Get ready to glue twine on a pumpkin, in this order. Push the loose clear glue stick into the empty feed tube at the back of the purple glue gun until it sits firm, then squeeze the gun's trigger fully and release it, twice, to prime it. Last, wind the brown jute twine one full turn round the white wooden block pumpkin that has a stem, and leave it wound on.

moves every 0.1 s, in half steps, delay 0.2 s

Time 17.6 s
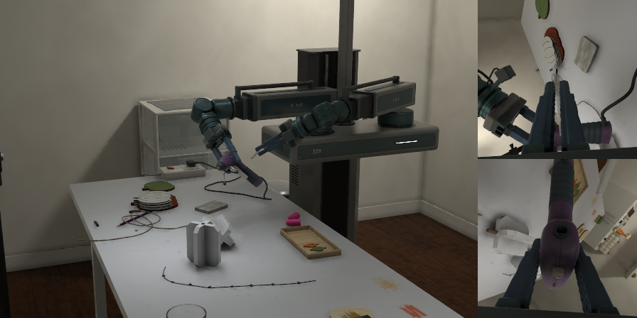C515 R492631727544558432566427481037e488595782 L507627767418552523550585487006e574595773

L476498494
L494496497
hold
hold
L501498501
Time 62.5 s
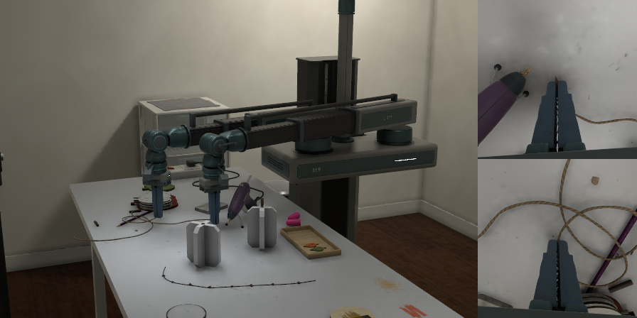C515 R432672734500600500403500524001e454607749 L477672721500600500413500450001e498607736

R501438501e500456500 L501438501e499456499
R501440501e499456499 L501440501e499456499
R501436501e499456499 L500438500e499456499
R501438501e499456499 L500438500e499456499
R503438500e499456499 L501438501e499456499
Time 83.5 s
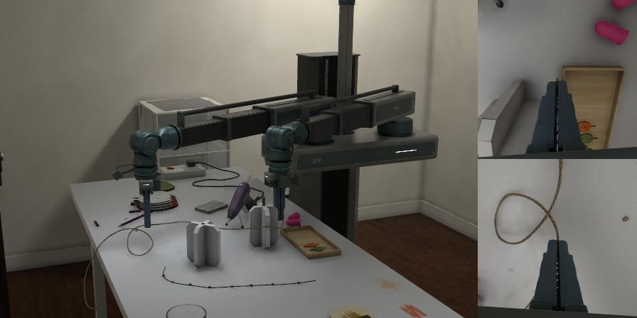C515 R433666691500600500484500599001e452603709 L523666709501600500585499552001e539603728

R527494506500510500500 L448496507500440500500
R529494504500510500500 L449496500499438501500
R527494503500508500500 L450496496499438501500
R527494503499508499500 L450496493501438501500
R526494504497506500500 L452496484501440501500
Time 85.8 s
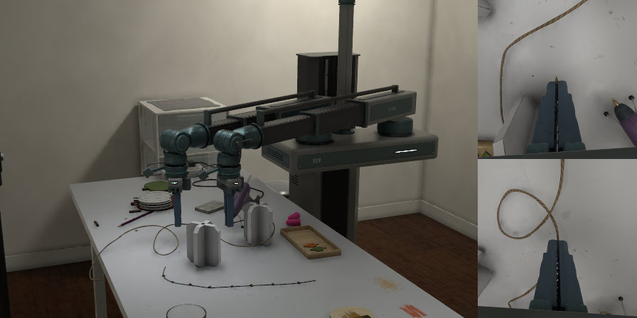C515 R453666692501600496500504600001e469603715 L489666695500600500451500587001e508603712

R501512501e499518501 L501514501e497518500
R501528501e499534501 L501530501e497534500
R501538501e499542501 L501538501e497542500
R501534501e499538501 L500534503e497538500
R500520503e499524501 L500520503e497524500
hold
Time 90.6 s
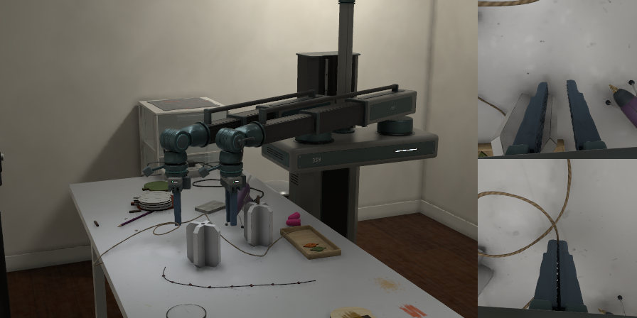C515 R453665693501600497500503600001e470602715 L492665700500600501475500597016e511602717

L542496543500574500500
L547496537500574500500
L551496533500576500500
L557496529500576500500
L560496527500574500500
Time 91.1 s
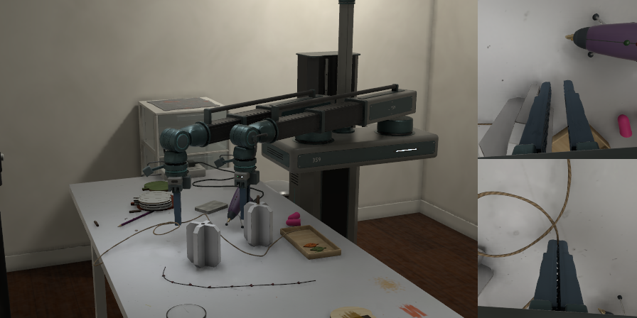C515 R453665693501600497500503600001e469602715 L503665711500600500544500590016e522602728

L561496519500576500500
L560496511500576500500
L555498498500574500500
L552498490500574500500
L550498480500576500500
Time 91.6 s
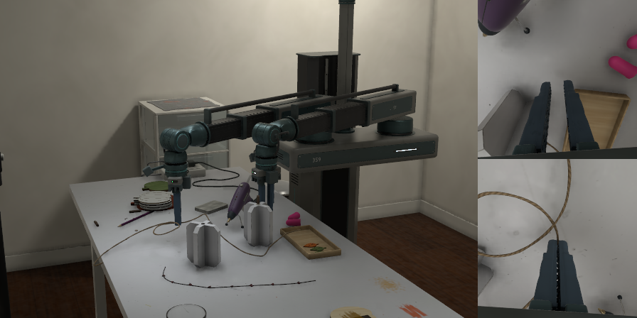C515 R453665693501600496500504600001e469602715 L519665714500600500592500540016e537602733

L549498472500576500500
L546498463500576500500
L543498458500574500500
L539498454500576500500
L533498451500576500500
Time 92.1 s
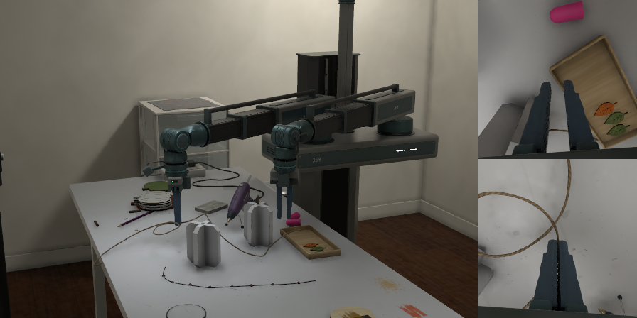C515 R453665693501600496500504600001e469602715 L530665707500600500598500478016e546602728

L528498447499576499500
L523498445499576499500
L515498441500576500500
L509498439500574500500
L508498434500576500500
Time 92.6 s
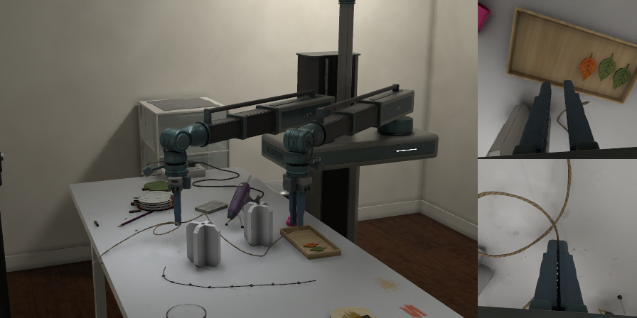C515 R453665693501600497500504600001e469602715 L538665691500600500554500416016e553602712

L505496435499574501500
L504496447499558501500
L505496464499542499500
L503496481499524499500
hold
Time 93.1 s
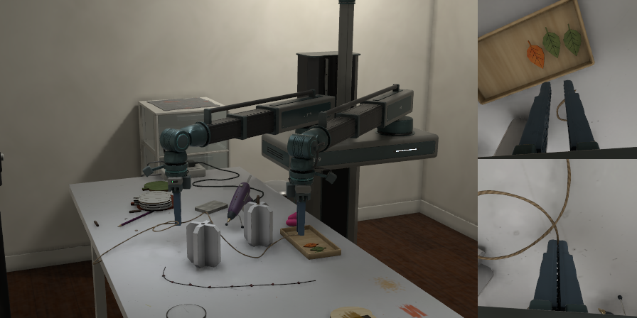C515 R453665693501600497500503600001e469602715 L540665675500600500499500400016e553602697

hold
hold
L512496508501506514524
L523494513502516528500
L532486518499524540500
L526476518495528547500
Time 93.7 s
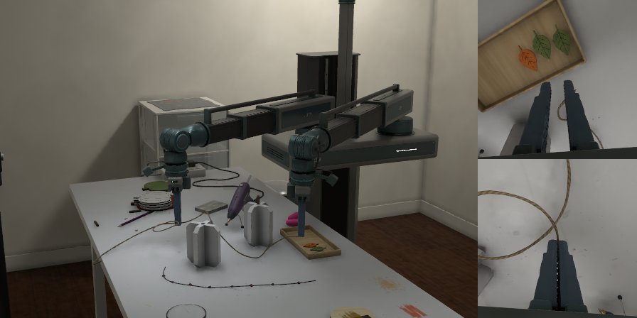C515 R453665692501600497500503600001e469602715 L541665675493600501492500400016e561602697

L512468516490532547500
L495462512487536545500
L485458508481538542500
L482454505478538539500
L478450504475536540500
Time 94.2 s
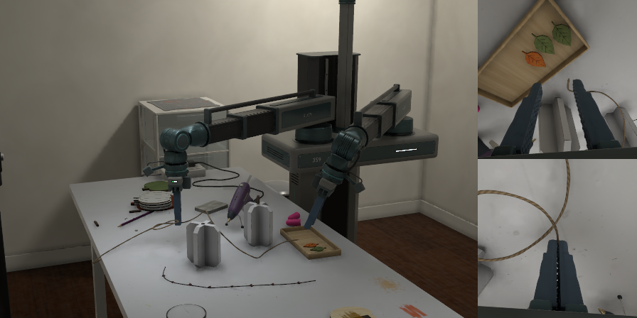C515 R453665693501600497500503600001e469602715 L544658679454589502465484408040e584602701

L475444501472536540500
L470442497468534539500
L461442495465530536500
L441442490462528533500
L423448487461526529500
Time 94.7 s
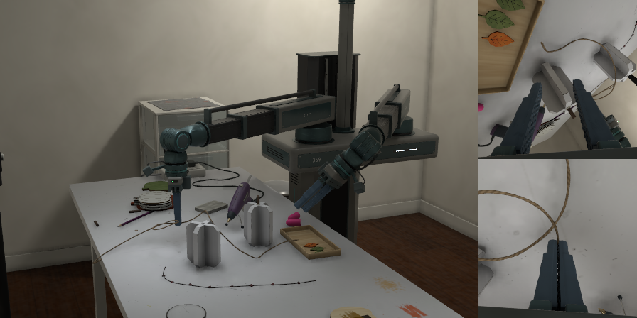C515 R453665693501600497500503600001e469602715 L537645679426568502450447432040e592602702

L407462489467520519500
L398476494477514511500
L395488497482510505500
L394496502486508501500
L396498506487508499500
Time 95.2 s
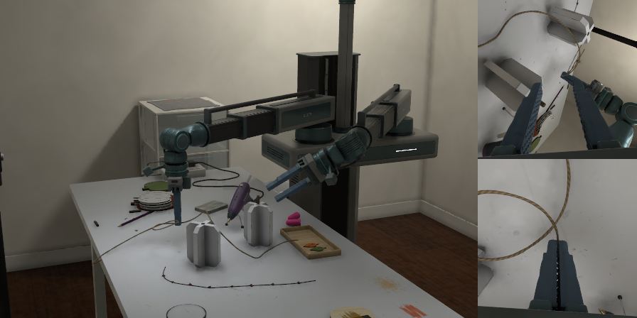C515 R453665693501600497500503600001e469602715 L513636676415553500451422460040e575602699

L400498510490506499500
L418498510492504500500
L444498509493504499500
L471496506
hold
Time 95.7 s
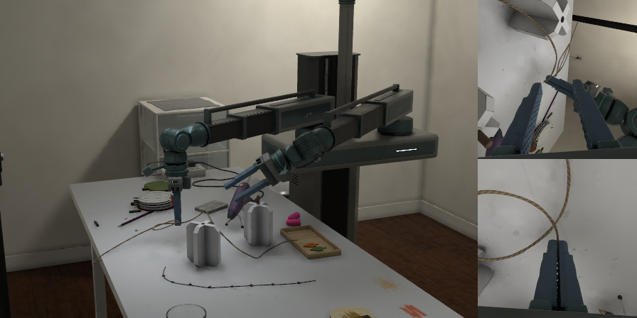C515 R453665693501600497500503600001e469602715 L487636677416554500449419471040e553602699

hold
hold
hold
L496502504493504496486
L489510509487508494500
L482516517481514488500
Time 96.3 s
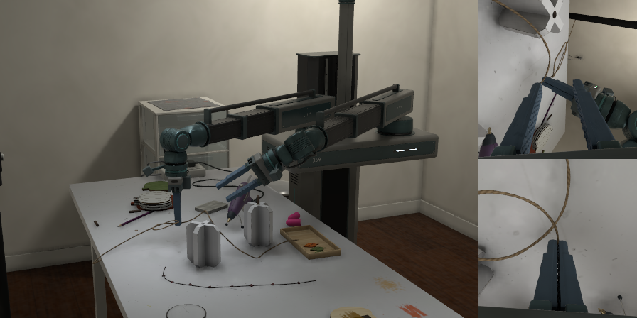C515 R453665693501600497500503600001e469602715 L485636678416554500448419473040e551602699

L478520518477516487500
L477522520475516486500
L477522520476516484500
L476524518478516483500
L474528514483512480500
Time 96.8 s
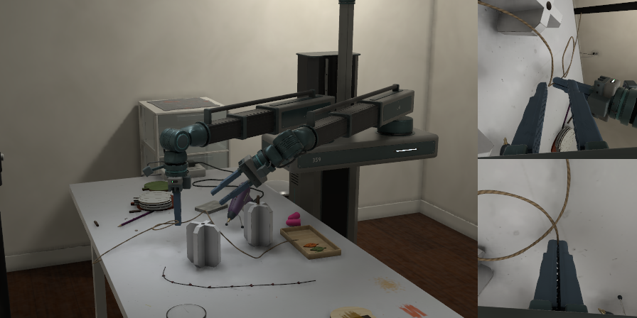C515 R453665693501600497500503600001e469602715 L479642682423563499437423497026e542602703

L472532510494502476500
L473532506503494476500
L480526501506492478500
L487518502506492484500
L496508502505496491500
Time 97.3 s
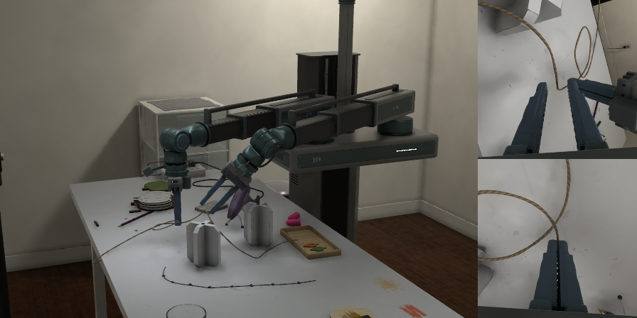C515 R453665693501600497500503600001e470602715 L472651684437577497422437505026e527602705

hold
hold
hold
L500496503499500501474
hold
hold
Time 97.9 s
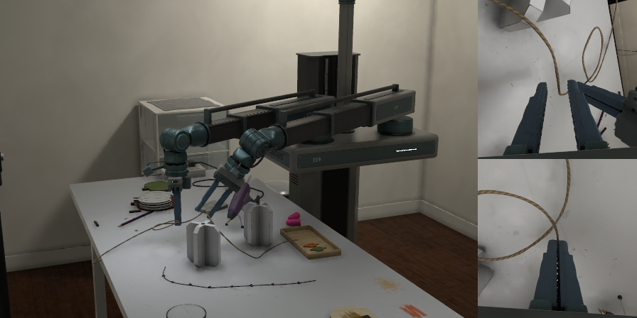C515 R453665693501600497500503600001e469602715 L471653684442581498419442501026e525602705

hold
hold
L501496501
hold
hold
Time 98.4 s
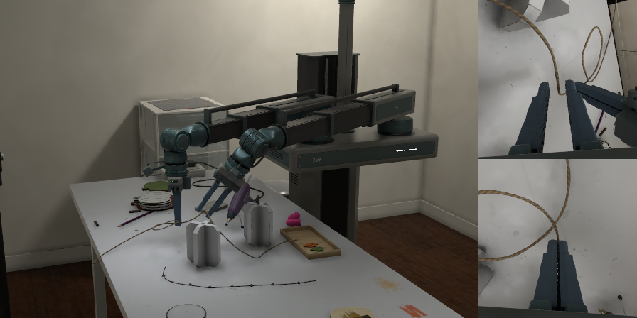C515 R453665693501600497500503600001e469602715 L471653684441581498419441501006e525602705

L501496501500500500500
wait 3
R500496500499500501519
hold
R501496501500500500500
hold
hold
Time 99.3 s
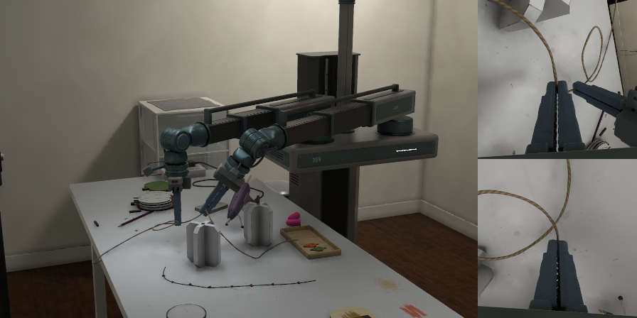C515 R453665692501600496500504600001e470602715 L471653684441581498419441501002e525602705

hold
hold
hold
hold
hold
hold
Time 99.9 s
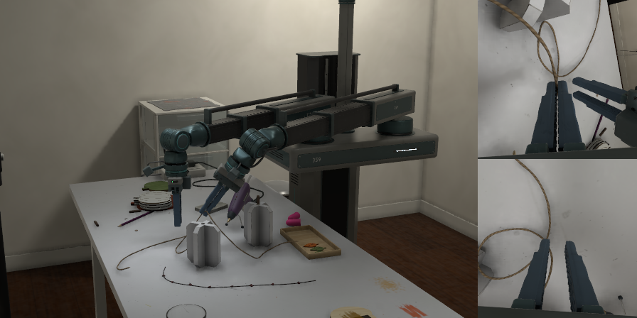C515 R453665692501600496500504600020e470602715 L471653684441581498419441501002e525602705

hold
hold
hold
hold
hold
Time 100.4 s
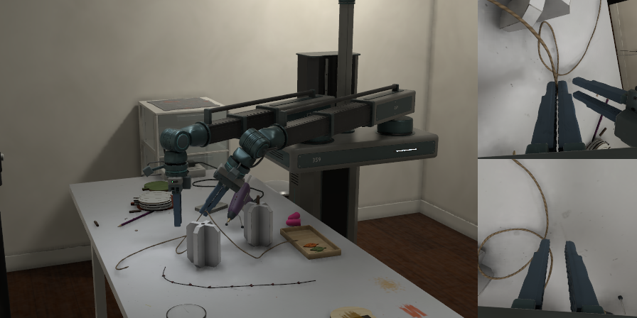C515 R453665692501600496500504600020e470602715 L471653684441581498419441501002e525602705

R496496499500518500503 L500496503
R490496496501536499500 L499496504
R484496491501552499500 L497496506
R481494488501562499500 L497496506500498500500
R481494488501566499500 L499498504
R481494488501568499500 L499498504500498497500
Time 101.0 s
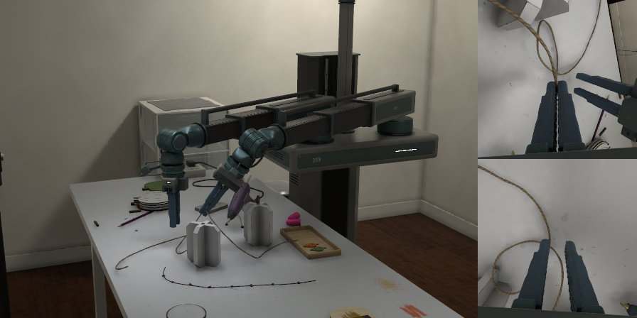C515 R450665690501600497535503594023e467602712 L470653685441581497419441501002e524602706

R481494488501568499500 L497498506
R480496490501568499500 L497496506
R480496490501570499500 L499496504
R481496488501570499500 L499496504
R481494488501568499500 L499496507499498499500
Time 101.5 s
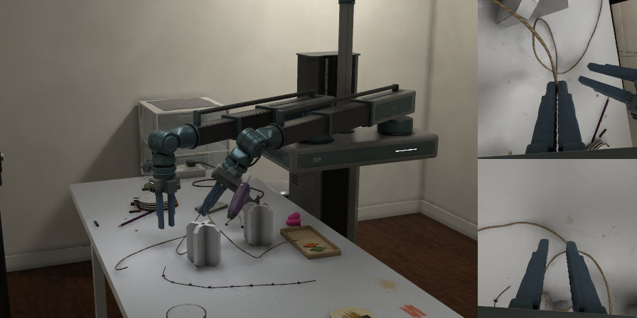C515 R444665687501600498584501554023e461602708 L469654686443582497418442500002e523602707

R481494488501568499500 L499498507
R480494490501570501500 L497496506
R480494490501568501500 L497496506
R481494488501568499500 L497496506501498499500
R481494488501568499500 L497498506500498497500
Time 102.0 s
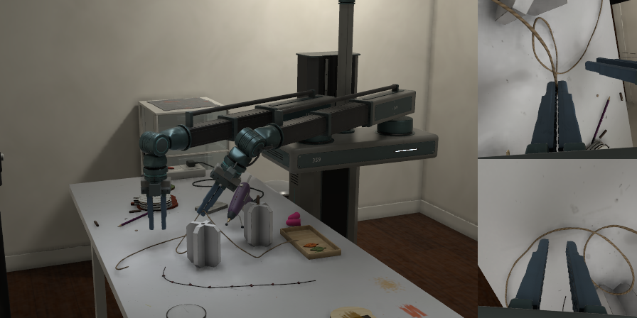C515 R439665683500600499600500492023e456602704 L469654687443582496418443500002e522602708

R481494488500568500500 L497498506
R481494491500566500500 L497496506
R485494492500554500500
R488494495501540501500 L499496504500498500500
R494494497501522501500
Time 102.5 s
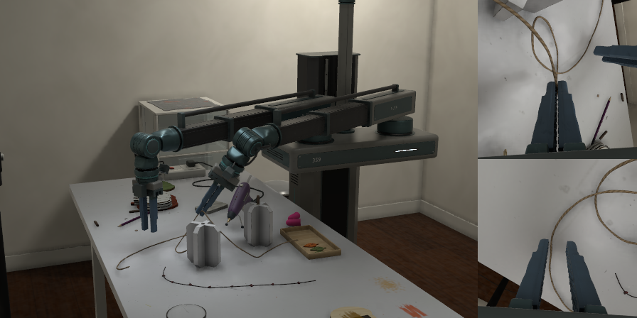C515 R433665680500600500578500437023e451602700 L468655688444583495417444499002e520602709

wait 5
R500494503
hold
hold
hold
R501498501 L501500501
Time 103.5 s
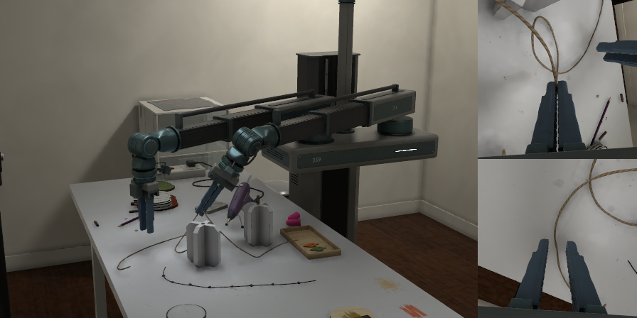C515 R432665680500600500571500430023e450602699 L468655688444583495417444498002e520602710

R501512501e497518500 L501514501e499518499
R501528501e497534500 L501530501e499534499
R501538501e497542500 L501540501e497542500
R501538501e497542500 L501538501e497542500
R501526501e497532500 L500528503e497532500
hold
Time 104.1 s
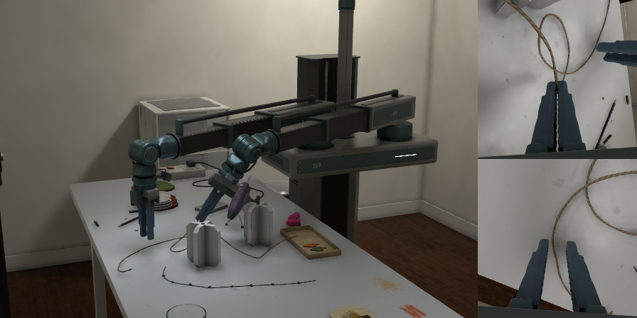C515 R433673680500600500571500430023e450611699 L468662688445583495417444498002e520611710

R501496501
hold
hold
hold
hold
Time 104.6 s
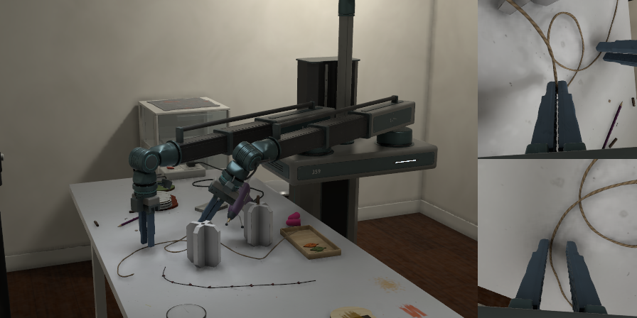C515 R433676680500600500571500430023e450613699 L468665688444583495417444498002e520613710

hold
hold
R480494490500492500500
R464494481500486500500
R471494485499490499500 L501496501
hold
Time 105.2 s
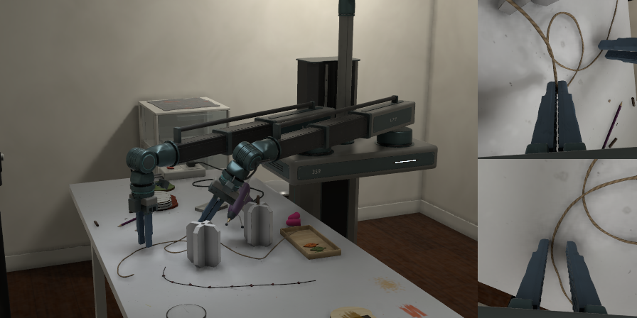C515 R429676677500600501575500434023e446613697 L468665688444583495417444498002e520613710

hold
hold
R501494501
R501502501e499508499 L501502501e497508497
R500510503e499516499 L501512501e497516497
R500514503e499520499 L500516500e496520499
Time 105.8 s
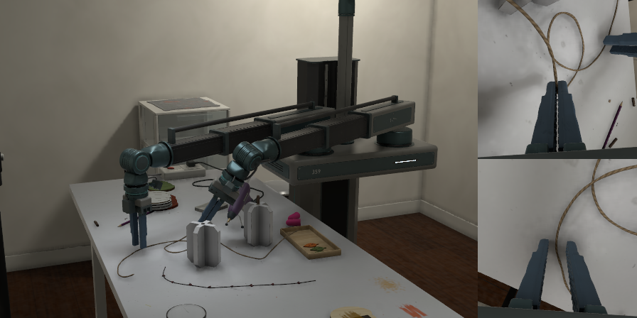C515 R427676677500600500576500435023e445613696 L468665688444583495417444498002e520613710

hold
R501496501
hold
hold
R501494501500500500477
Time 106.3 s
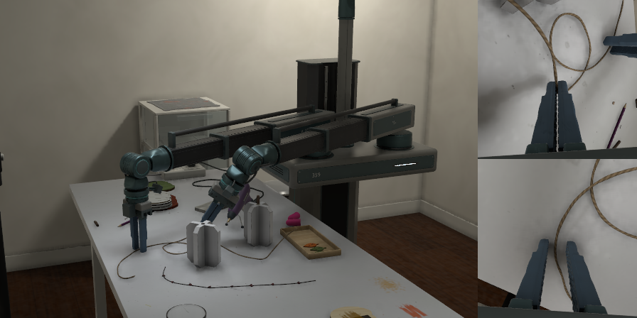C515 R427679677500600500576500435023e445615696 L468668688444583495417444498002e520615710

hold
hold
hold
hold
hold
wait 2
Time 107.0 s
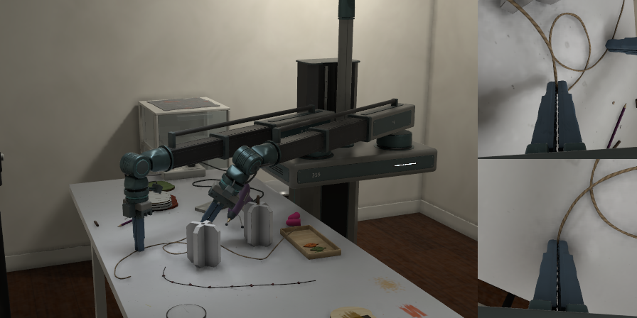C515 R427679677500600500576500435001e445615696 L468668688444583495417444498002e520615710

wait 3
R500490500 L501492501
R500482500e499488499 L501482501e497488500
R501470501e499476499 L501472501e497476500
R503458503e500466500 L500460503e497466500
R501448501e500458500 L500450503e500458500
R500438503e499456499 L501440501e504456501
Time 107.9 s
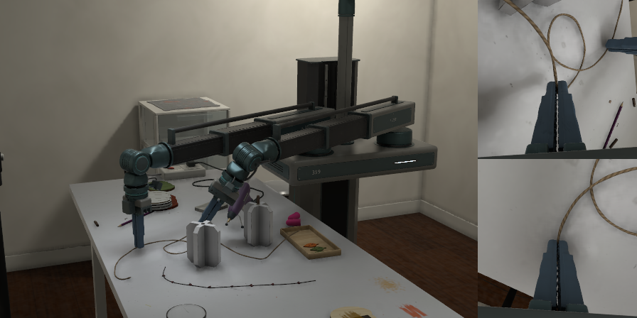C515 R427674677500600500576500435001e445611696 L468663688444583495417444498002e520611710

R500436503e499456499 L501438501e506456500
R501436501e499456499 L501440501e503456500
R501436501e499456499 L501442501e500456500
R501438501e499456499 L501444501e500456500
R500438503e499456499 L500444503e497456500
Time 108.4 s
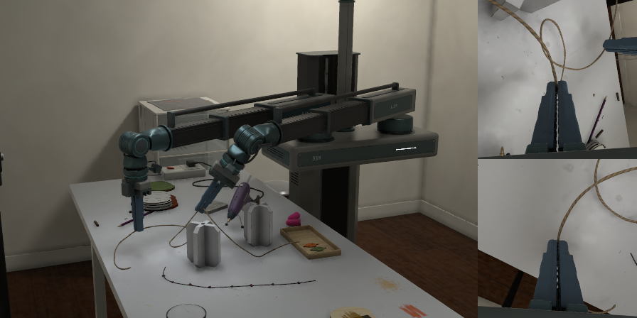C515 R427661677500600500576500435001e445598696 L468650688443582495418443498002e521598710

R500438503e499456499 L500446503e497456500
R501436501e499456499 L501444501e500456500
R501438501e499456499 L501444501e500456500
R501436501e499456499 L503444503e500456500
R501438501e499456499 L502444504e497456500
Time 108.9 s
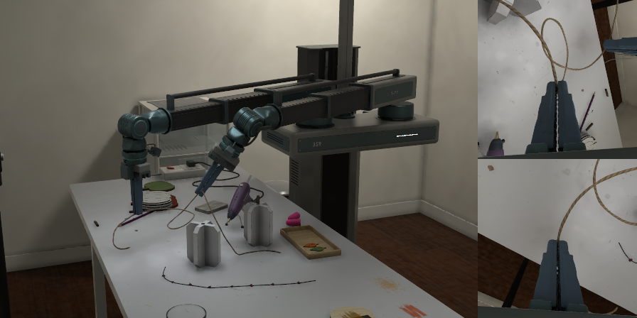C515 R427649677500600500576500435001e445586696 L468638688443582495418443498002e521586710

R501436501e499456499 L500444503e499456499
R501438501e499456499 L501444501e499456499
R500438503e499456499 L501444501e499456499
R500442503e499456499 L501450501e496456499
R500452503e499458499 L500458503e489458498
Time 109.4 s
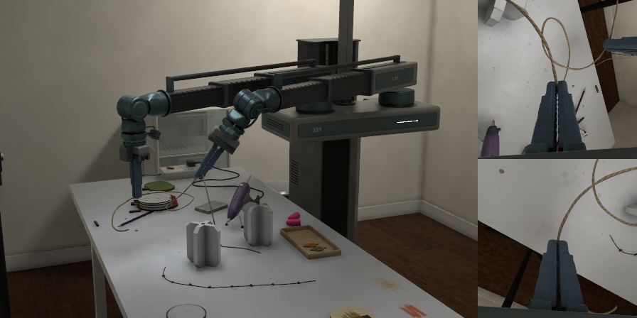C515 R427636677500600500576500435001e445573696 L468625688443582495418443498002e521573710

R501466501e499472499 L500472503e491472498
L501486501
hold
hold
hold
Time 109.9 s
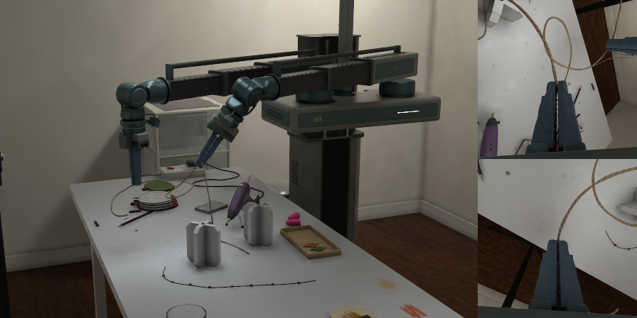C515 R427630677500600500576500435001e445567696 L468620688444583495417444498002e520567710

hold
hold
hold
hold
hold
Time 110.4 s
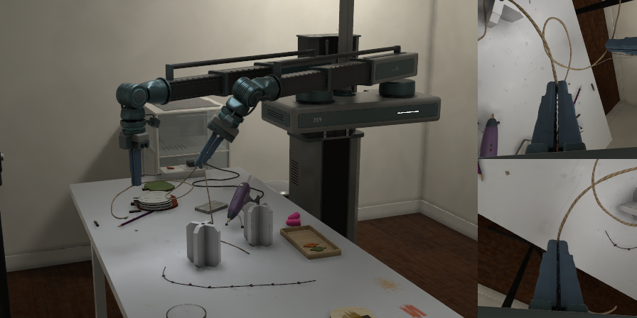C515 R427630677500600500576500435001e445567696 L468620688444583495417444498002e521567710

hold
hold
R515494495497502497500 L514494494499498501500
R533492490494506495500 L529492486499496501500
R555492490490510493500 L547488483499492504500
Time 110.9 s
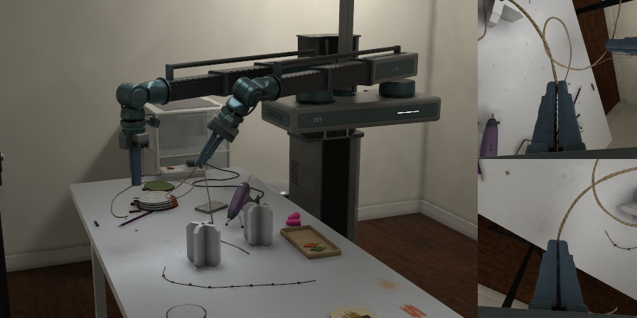C515 R428630676501600499576499435001e445567696 L468620688444583494417444498002e521567710

R570490493485514489500 L559486483497488506500
R578490500482516487500 L566486487496486507500
R575488506482516487500 L562486494496486507500
R573486514482518487500 L561486501497486506500
R571482520481518485500 L558486507497488506500
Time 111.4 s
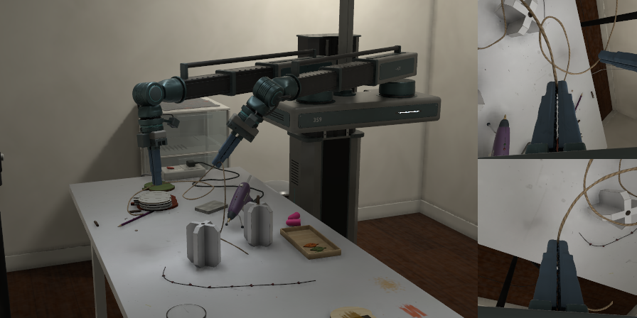C515 R446629675510598486566483427001e457567704 L483617683441579487421439490002e537567711

R568480526479516487500 L555486514496488507500
R565480532480516490500 L551484518496486507500
R561478536481516491500 L548486524496486507500
R556478539481514491500 L545486527497488506500
R553476542481514491500 L543488530496488504500
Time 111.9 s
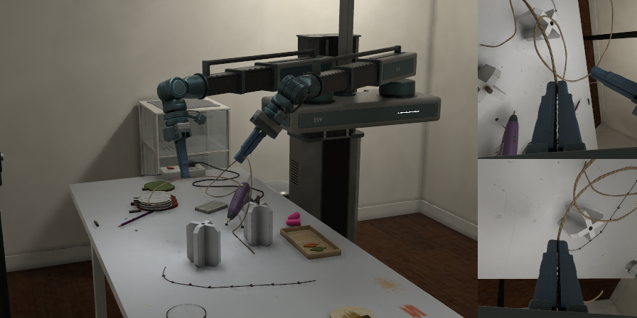C515 R464626682516593466551462422001e472567723 L498614687438575477427434483002e552567722

R553476545481514491500 L543490533497488503500
R551474548483514492500 L540494536499488501500
R549476550483514495500 L537496536499488499500
R548482551489514498500 L536496541499488499500
R550488553494514500500 L538496542499488499500
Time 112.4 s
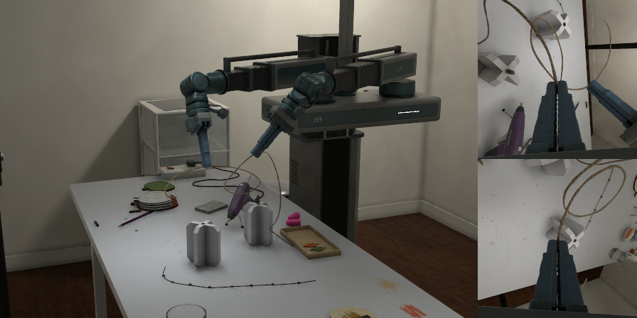C515 R478620694517584449537446424001e486567745 L509613695439573468431432476002e562567735

R548494554497514500500 L538496542499488499500
R547496553499514501500 L533498541500488500500
R536496543500512503500 L527498535500490500500
R526498531500508503500 L520496526499492499500
R514498518 L511498512
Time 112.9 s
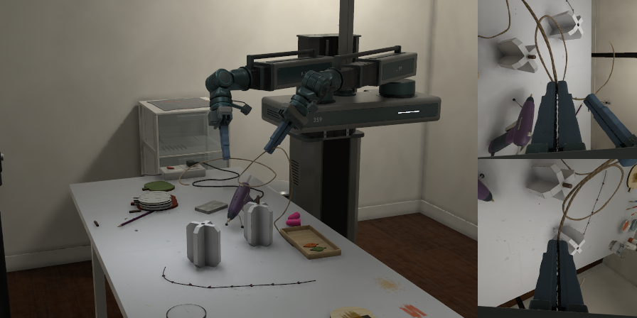C515 R490619708509582444528444422001e503567761 L518613706443573461434432469002e569567750

L504498504
hold
hold
hold
hold
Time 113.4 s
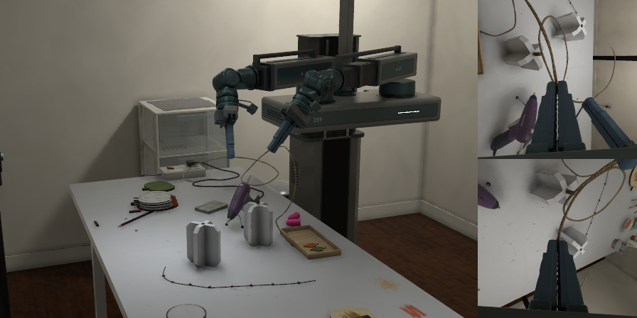C515 R491619710508583444527444421001e505567763 L519613707444573460434432468002e570567752

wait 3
R503492500 L501492501
R503480500e501482499 L501478501e500482500
R503464503e500468500 L501464501e500468500
R502460504e500462500 L501460501e500462500
R501468501e500472500 L501468501e500472500
hold
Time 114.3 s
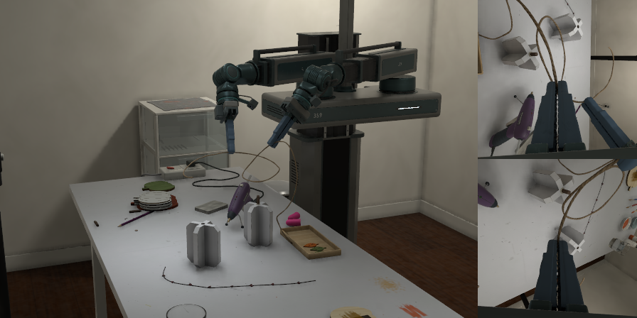C515 R492613710508583444527444421001e505561763 L519607707444573460434432468002e570561752

hold
R501498501
hold
R500496503
R500494506497502497500 L503494500499494501500
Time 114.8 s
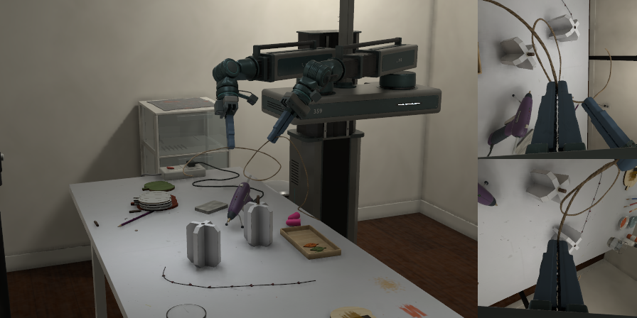C515 R492612709508583444527444421001e505560763 L519606707444573460434432468002e570560752

R498490509495502493500 L504492498499488501500
R496486510494500492500 L505492494497484503500
R495482512490500491500 L505490491497480503500
R495482514490502491500 L505490491496478504500
R495482514492502490500 L505490494496480504500
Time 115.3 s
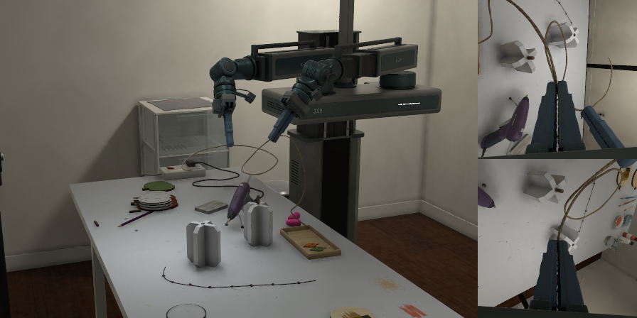C515 R490610711512579440523439424001e502560766 L520605705448571453439430462002e569560755

R496486510494502492500 L505492494497484503500
R497488506495502493500 L504494496499488501500
R500492503
hold
hold
